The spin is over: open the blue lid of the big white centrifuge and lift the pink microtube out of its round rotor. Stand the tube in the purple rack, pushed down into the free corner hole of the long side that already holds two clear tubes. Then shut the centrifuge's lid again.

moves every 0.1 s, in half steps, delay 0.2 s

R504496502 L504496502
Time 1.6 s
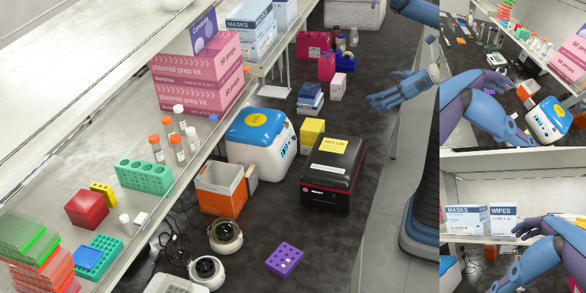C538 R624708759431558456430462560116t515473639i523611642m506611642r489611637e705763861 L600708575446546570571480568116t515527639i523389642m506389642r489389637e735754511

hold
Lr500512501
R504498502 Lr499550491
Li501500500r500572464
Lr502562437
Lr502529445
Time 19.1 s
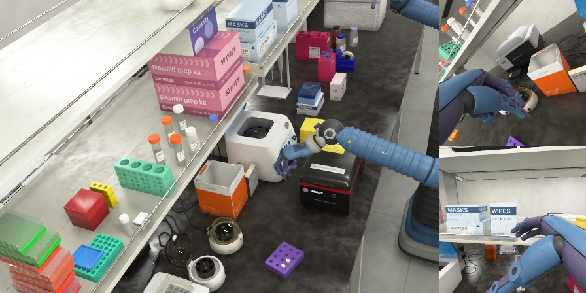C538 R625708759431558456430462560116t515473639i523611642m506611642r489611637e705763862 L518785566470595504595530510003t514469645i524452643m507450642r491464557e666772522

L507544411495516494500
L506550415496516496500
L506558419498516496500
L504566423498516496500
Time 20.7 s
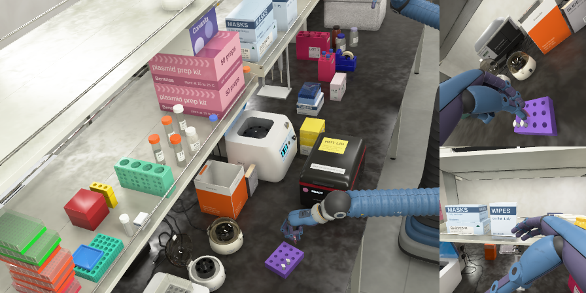C538 R624708759431558456430462560116t515473639i523611642m506611642r489611637e705763862 L519817521479598505595522479003t514469645i524452643m507450642r491464557e674778518

L508538499507500505500
L508536499505500506500
L506528501505500506500
L506522501t502491500i499505498
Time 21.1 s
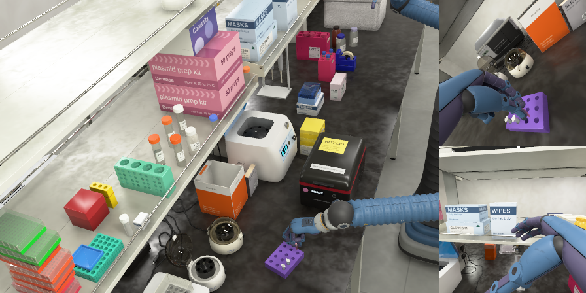C538 R624708759431558456430462560116t515473639i523611642m506611642r489611637e705763862 L520826521476597509595526480003t514469645i524452643m507450642r491464557e676780518

L504516502
L504514502
L504512502
L504510502
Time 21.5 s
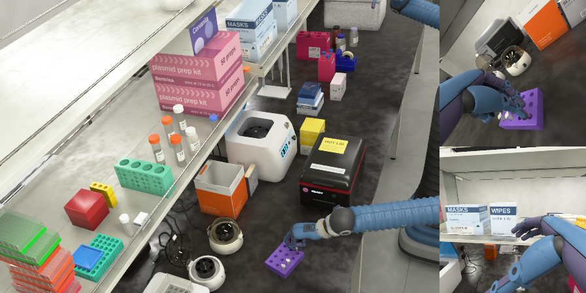C538 R624708759431558456430462560116t515473639i523611642m506611642r489611637e705763862 L520831521474596511594528481003t515469645i524452643m507450642r491464557e677781517

L504508502
L504504500e494506503
L504500500
hold
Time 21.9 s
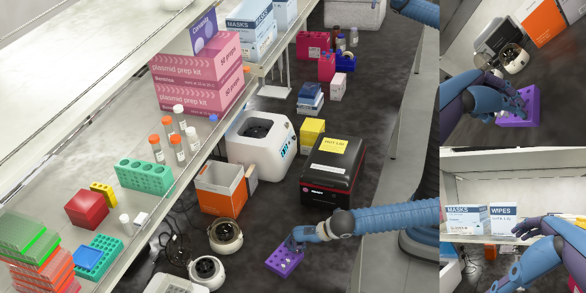C538 R624708759431558456430462560116t515473639i523611642m506611642r489611637e705763862 L521835521474596511594528481003t516469645i524452643m507450642r491464557e678781517

hold
hold
Lt500493499i499504498m499505498
Lt500498500i500501500m500502500
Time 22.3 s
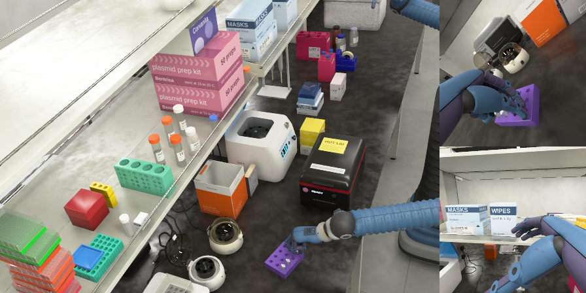C538 R624708759431558456430462560116t515473639i523611642m506611642r489611637e705763862 L521835521474596511594528481003t516469645i524452643m507450642r491464557e678782517

Lt500501500i500499500m500499500
hold
Lt500501500i500499499m500499499
Lm500499499
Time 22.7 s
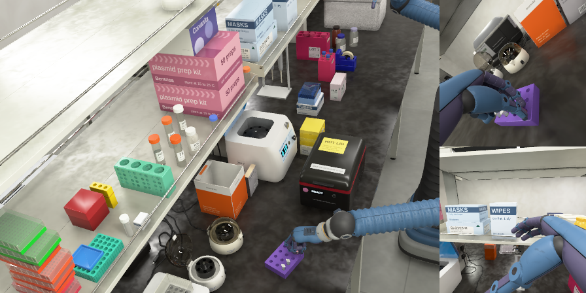C538 R624708759431558456430462560116t515473639i523611642m506611642r489611637e705763862 L521835521474596511594528481005t515471645i525451643m506449643r491464557e678782517

Lt500503501i500497500m500497500
Lt500504501m500497500
Lt500503500i499497500m500497500
Lt500501500m500499500r500500501
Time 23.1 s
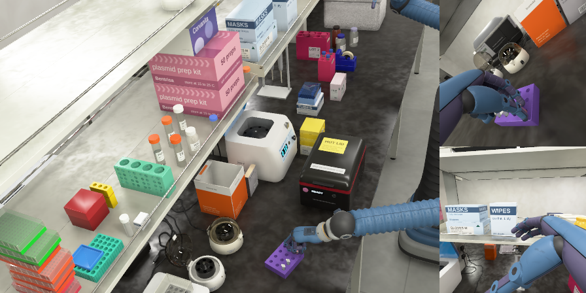C538 R624708759431558456430462560116t515473639i523611642m506611642r489611637e705763862 L521835521474596511594528481009t515472645i525449643m506447642r491464557e678782517

L502492502t500503500i500497500m500497500r500501503
L502482502t500504499i500495500m500496500r500502506
L504470502t500505499i500494500m500496500r500502506
L504454502t500505499i500494500m500495500r500501507
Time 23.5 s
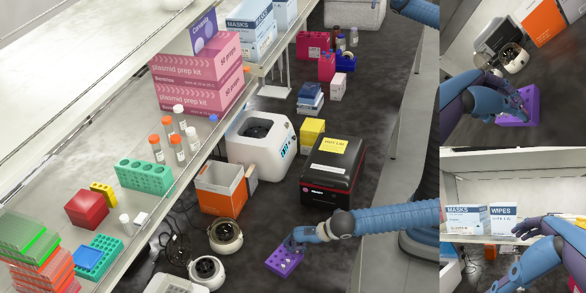C538 R624708759431558456430462560116t515473639i523611642m506611642r489611637e705763862 L520834521474596511594528481015t515475645i524445643m506444642r491465559e678782517

L504446502m500497500r500502506
L502450504t500503500i500496500m500496500r500502505
L502462504
L502476502t499500500r500500502
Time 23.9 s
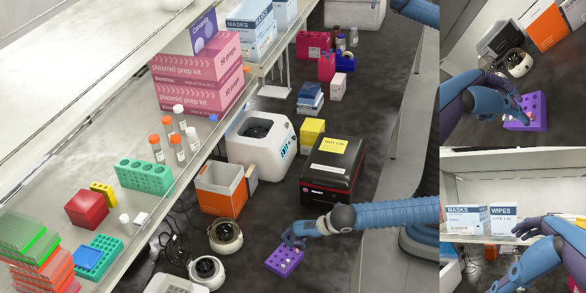C538 R624708759431558456430462560116t515473639i523611642m506611642r489611637e705763862 L521826521474596511594528481027t515481644i524439643m506439642r491468568e678781517

Lt500499500r500500501
hold
Lt500499500
L504490504t500499500i500501500m500501500
L504472516498500502500t500499500
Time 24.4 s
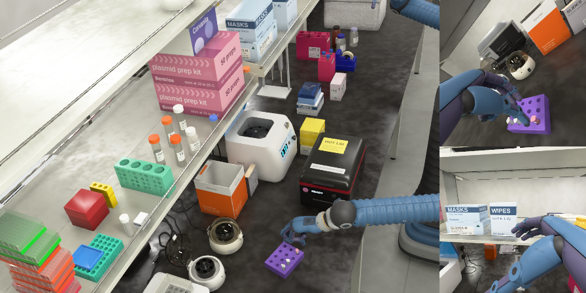C538 R624708759431558456430462560116t515473639i523611642m506611642r489611637e705763862 L521823521474596511594528481029t515481644i524436642m506437642r491468570e678781517

L505450528495498507500t500498500i500502500m500502500
L506424542493498509500t500497500i500502499m500502499
L507406554491498511500t500492501i499504499m500503499r500500497e504506500
L506400560491496511500t500499500i500501500m499500500r500501500
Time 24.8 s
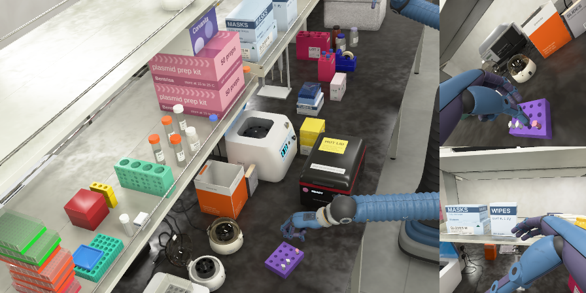C538 R624708759431558456430462560116t515473639i523611642m506611642r489611637e705763862 L521818524472596509594529481027t515480644i524438642m506438642r491468570e679781517

L506402560491496511500t500497500i500502500m500502500r500500499
L508414563491498511500t500502499i500500501m500500501r500500502
L507418570491498511500t500499500i500501500
L508428576491496511500t500494500i500503499m500503499r500499499
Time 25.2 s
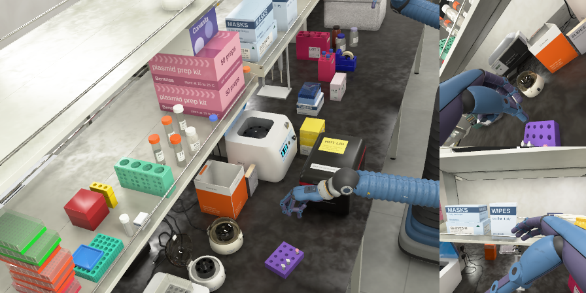C538 R625708759431558456430462560116t515473639i523611642m506611642r489611637e706763862 L521798535464593502592535481021t515476645i524440642m506440642r491469570e680781516

L506440584491496513500t500498500i500502500m500503500r500500501e482498506
L507454594489498513500t500497500i500502500m500502499r500500499
L508464600489498513500t500501500i500500501m500500501r500500501
L509474606491496511500t500501500i500501500m500501500
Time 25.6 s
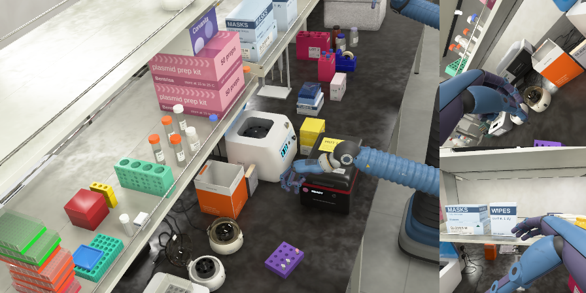C538 R624708759431558456430462560116t515473639i523611642m506611642r489611637e705763862 L522784550456590495589542481014t515472645i524443642m506442641r491468570e679780517

L509482610491496511500t500501500i500501500r500500501
L509486614489496513500t500498500
L509488614489496513500t500493500i499503499m500502499r500500497
L509486614491498511500t500501500i500501500m501500500r500501500
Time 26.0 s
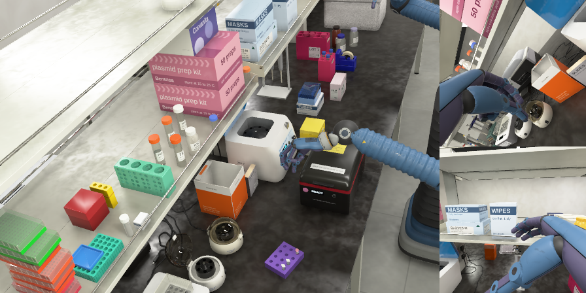C538 R624708759431558456430462560116t515473639i523611642m506611642r489611637e705763862 L523778572449585487585548479014t515473645i524443642m506443642r491468570e674777518

L509488614491498511500t500498500i500502500m500502500r500500499
L509488614489496513500t500502500i501500501m500500501r500500502
L507488614489496513500t500499500i500500499m499500500
L507486614489498513500t500494500i499502499m500502499r500500498
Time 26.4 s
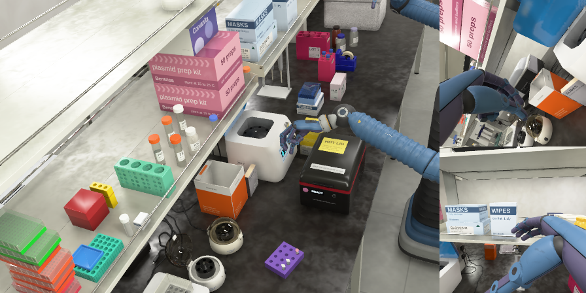C538 R624708759431558456430462560116t515473639i523611642m506611642r489611637e705763862 L524776595442579480581554478011t515471645i523445642m507444642r491469570e665772522

L509486614489498511500t500502500i500501500m500501500r501500500e430466545
L509486612491496511500t500499500i500502500m500502500r500500499e425462552
L509486614491496513500t500502500i501499501m500500501r500500502e421460558
L507490614489496513500i500499500e420460564
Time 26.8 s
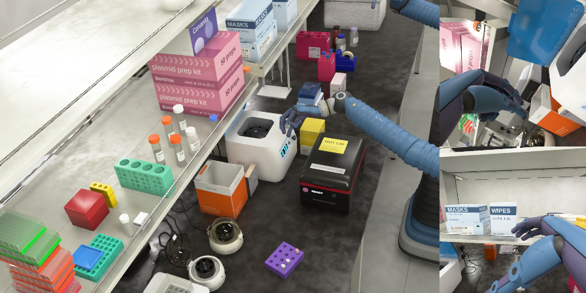C538 R624708759431558456430462560116t515473639i523611642m506611642r489611637e705763862 L525774619436571473576559475006t515467645i523447641m506446641r491469569e652766530

L507488614489496513500t500496499i500502499m500502499r500500499
L509486612489496511500t500500499i500502500m500502500r499500500
L507488612489496511500t500499500m500502500r500500499
L501488610489496513500t500501500i500499501m500500501r500500501e422468588
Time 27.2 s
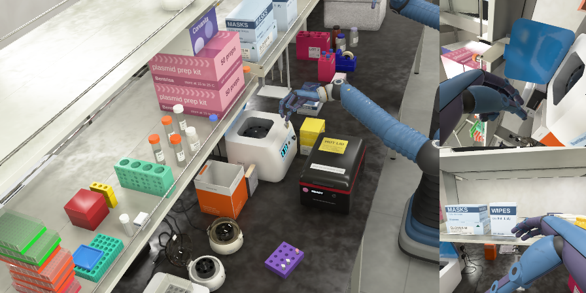C538 R624708759431558456430462560116t515473639i523611642m506611642r489611637e705763861 L526772643430563466571565473007t515469645i524447642m506446642r491469570e635758543

L493492605489496513500t500498500i499500500m500501500e425470596
L480492601491496511500t500494500i499502499m500502499r500500499e431476595
L467496596491496509500t500500499i500501500m500501500r500500501e436480599
L455496589491496511500t500502500i501501500r500500501e442482600
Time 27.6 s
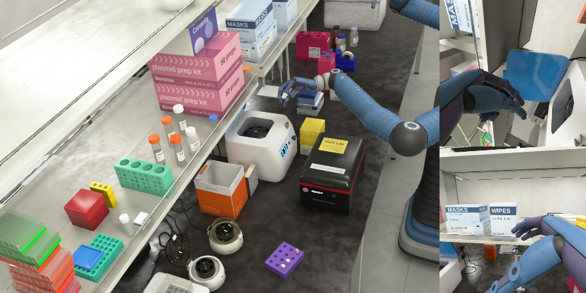C538 R624708759431558456430462560116t515473639i523611642m506611642r489611637e705762861 L526770665426553459566569470005t515468644i524448642m506448642r491469570e619751562

L444496584491496511500r500500501e446490602
L432500579491498511500t500501500e452496599
L425498576491498509500e456496603
L421496570491496509500e460502603
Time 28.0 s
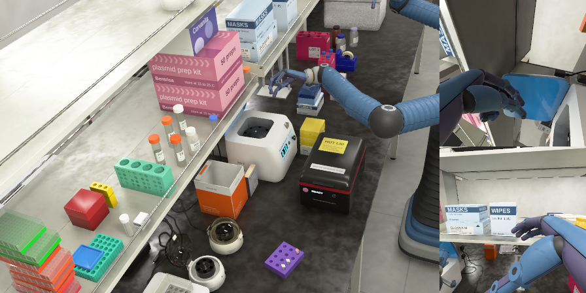C538 R624708759431558456430462560116t515473639i523611642m506611642r489611637e705762861 L516769684424545454562571468003t515468644i524449642m506449642r491469571e607747583

L420496564493498509500e466506598
L419488552497500506500e473506587
L421482538498500504500e479506574
L430478519e486506556
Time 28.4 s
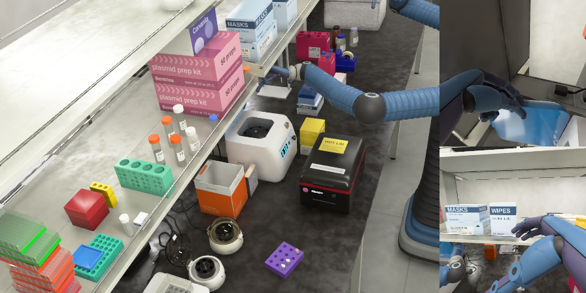C538 R624708759431558456430462560116t515473639i523611642m506611642r489611637e704762861 L498769700423538449559573465003t515467644i524449642m506449642r491469571e599746604

L440482500e491504535
L457486474
L473490454
L483496453
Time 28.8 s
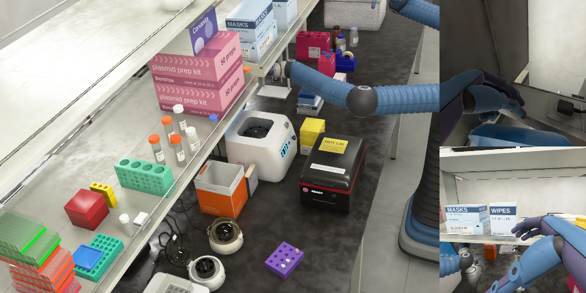C538 R624708759431558456430462560116t515473639i523611642m506611642r489611637e704762861 L483767705422536448558574465003t515467644i524449642m506449642r491469571e597746615

L489496467
L494496482
hold
hold
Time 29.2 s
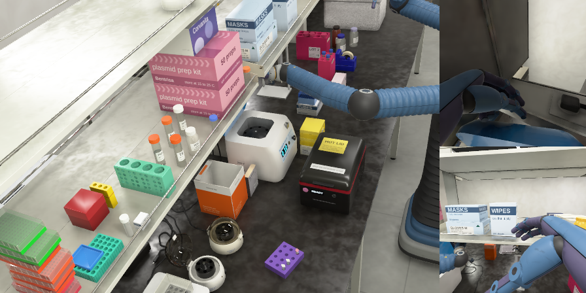C538 R625708759431558456430462560116t515473639i523611642m506611642r489611637e705762861 L478766697422536449558574465003t515467644i524449642m506449642r491469571e597747610

hold
L514494495e500494502
L523494488498500500500e503498490
L534492482498500502500e506498479
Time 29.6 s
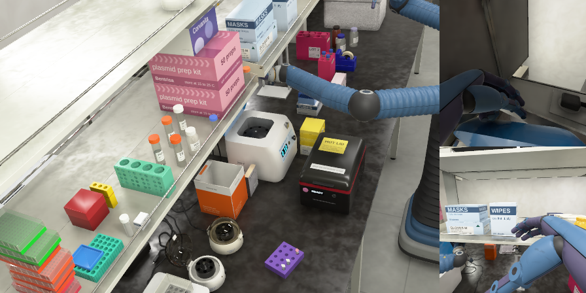C538 R624708759431558456430462560116t515473639i523611642m506611642r489611637e704762861 L477766696422536449557574464003t515467644i524449642m506449642r491469571e597748609

L542498480
L548494475
L551494471500502500500t499503500
L555494466500504498500t499504500e517498452
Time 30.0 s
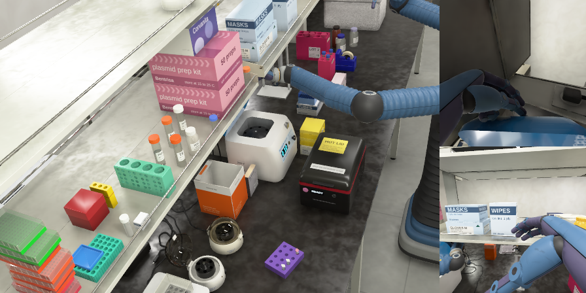C538 R624708759431558456430462560116t515473639i523611642m506611642r489611637e705762861 L483766693422535449557574464001t516465644i524449642m506449642r491469571e599746604

L556494462502504496500t498504500
L556496462507504489500
L553500463509504485500t499503500
L549504463511506485500t500502500e525502447
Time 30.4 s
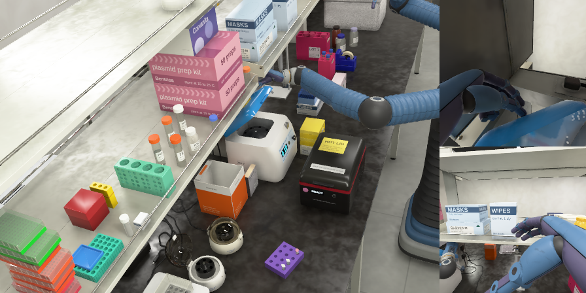C538 R624708759431558456430462560116t515473639i523611642m506611642r489611637e704762861 L494765686421536451557574463003t515467644i524449642m506449642r491469571e603746592

L547508465510506483500t500501500
L543508470512506481500t501499500
L537514472512508481500
L532516475510508483500
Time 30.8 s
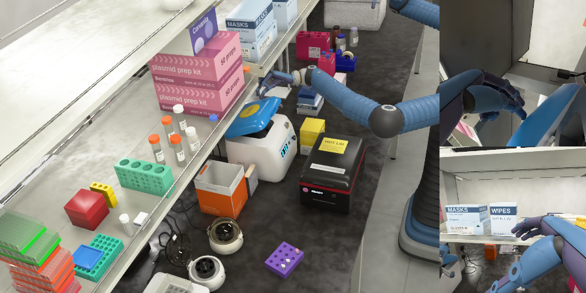C538 R624708759431558456430462560116t515473639i523611642m506611642r489611637e705762861 L505768678424548457563569465004t514469644i524449642m506449642r491469571e609747579

L530518477511506485500
L526518481509504487500
L523520486507504487500e514504478
L517518490507504489500
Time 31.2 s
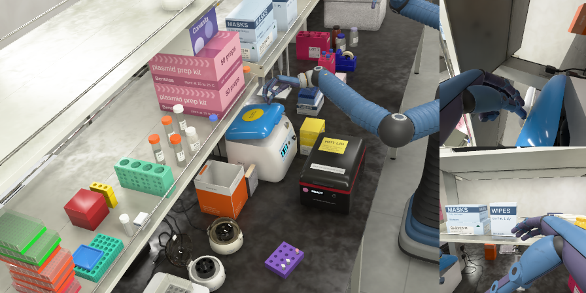C538 R624708759431558456430462560116t515473639i523611642m506611642r489611637e705762861 L511773673428561466570564467003t515468644i524449642m506449642r491469571e615750569

L515518492505502493500
L512516495504502496500
L510516497
L508512497
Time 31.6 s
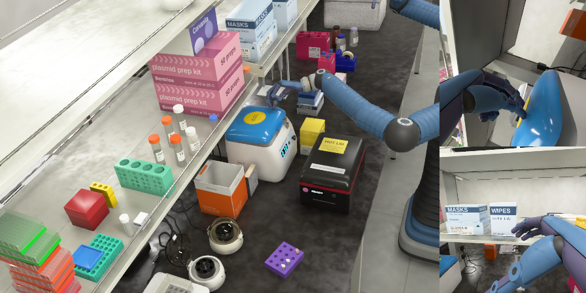C538 R624708759431558456430462560116t515473639i523611642m506611642r489611637e705762861 L515778670432567470574560468003t515468644i524449642m506449642r491469571e618751564

L506510499
hold
Lt500501500
hold
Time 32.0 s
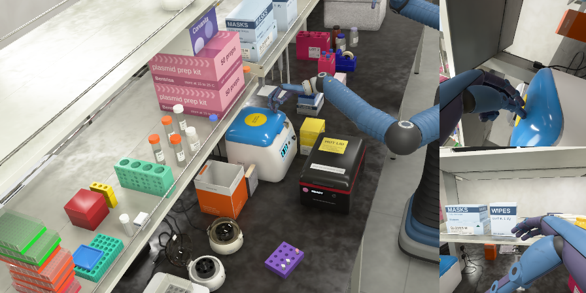C538 R624708759431558456430462560116t515473639i523611642m506611642r489611637e705762861 L516781670433568471574559468002t515467644i524449642m506449642r491469571e618753563

Lt501502500
L504496500t501503500
L510486499502500500500
L516470498506500501500
L530454497510500503500e513492485
L544446494514500503500t500502500i500498500m500498500e518494478
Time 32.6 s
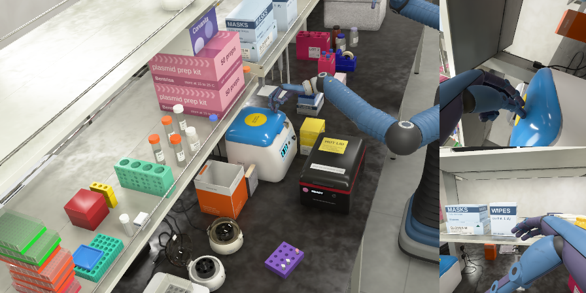C538 R624708759432558456430462560116t515473639i523611642m506611642r489611637e705762861 L517781670433569472574559468003t515467644i524449642m506449642r491469571e618753563

L563448484521500504500t500505500i500495500m500495500e529504465
L578458474525500506500t500502500i500498500m500499500e541510450
L589466467527500505500t500504500i500497500m500497500
L591468467527500505500i500499500m500499500
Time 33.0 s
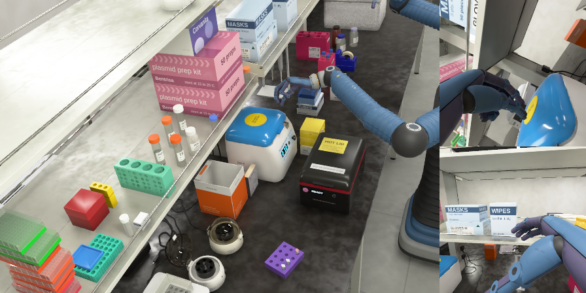C538 R625708759431558456430462560116t515473639i523611642m506611642r489611637e705762861 L525772668432570479573564475007t515469644i524447642m506447642r491469571e623752557

L580474472522500504500t500506500i500495500m500495500
L560480480517500504500t500509500i500493500m500493500
L533488491t500511500i500490500m500490500
L514494499502500500500t499512500i500489500m500489500
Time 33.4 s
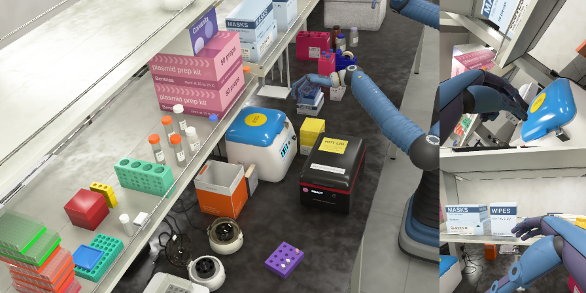C538 R625708759431558456430462560116t515473639i523611642m506611642r489611637e705762861 L543766662429570493570570488013t515472644i524444642m506444642r491469571e634757545

hold
Lt500505500
hold
hold
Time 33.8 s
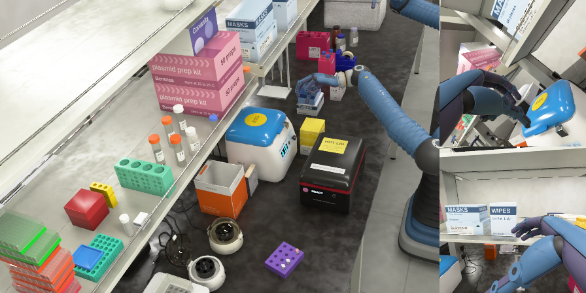C538 R624708759432558456430462560116t515473639i523611642m506611642r489611637e705763861 L547765661428570495570571490038t515485644i524431642m506431642r491469571e636758542

L502496500
hold
hold
hold
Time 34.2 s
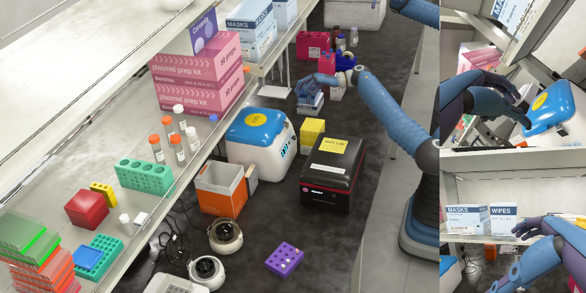C538 R624708759431558456430462560116t515473639i523611642m506611642r489611637e705762861 L547765660428570495570571490041t515487644i524430642m506430642r491469571e636758542

hold
hold
hold
hold
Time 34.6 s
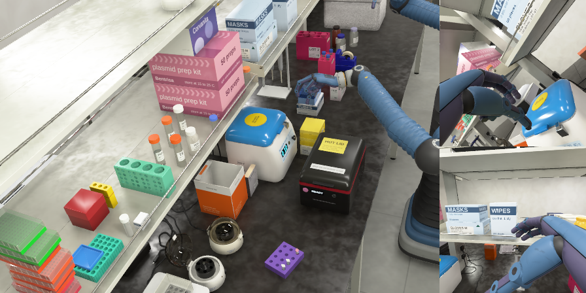C538 R624708759431558456430462560116t515473639i523611642m506611642r489611637e705762861 L547765660428570495570571490041t515487644i524430642m506430642r491469571e636758542

hold
hold
hold
hold
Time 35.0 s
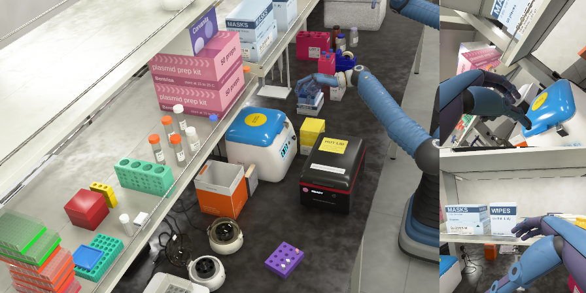C538 R624708759431558456430462560116t515473639i523611642m506611642r489611637e705762861 L547765660428570495570571490041t515487644i524430642m506430642r491469571e636758542

done
